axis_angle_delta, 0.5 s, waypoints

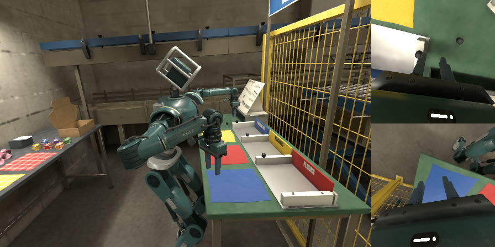R 299 -373 156, -1 0 -100, -75 66 1, 46. L 318 601 104, -1 0 -100, -28 96 0, 34. Base. Camera 419 -1027 559, -30 90 -30, 95 30 -7

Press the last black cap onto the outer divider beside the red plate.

right position: 0.0 0.0 0.0
left position: -5.8 6.4 -1.9; rotation: 0.12 0.96 0.26 0.1
base: 0.0 0.0 0.0
